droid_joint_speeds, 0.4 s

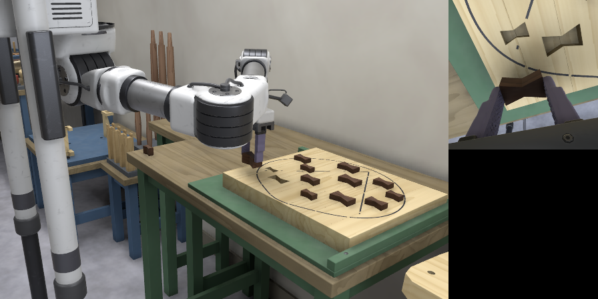R joints 79 86 -86 127 -91 96 54, 606 -101 105, -1 1 -100, -11 -99 -1, 49. Torso joints 638. Base. Camera -82 -927 485, 56 76 -33, 81 -59 0

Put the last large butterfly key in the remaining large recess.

[0.18, 0.00, -0.03, -0.26, -0.06, -0.04, -0.66, 0.64, 0.002, 0.000, 0.000, 0.000]
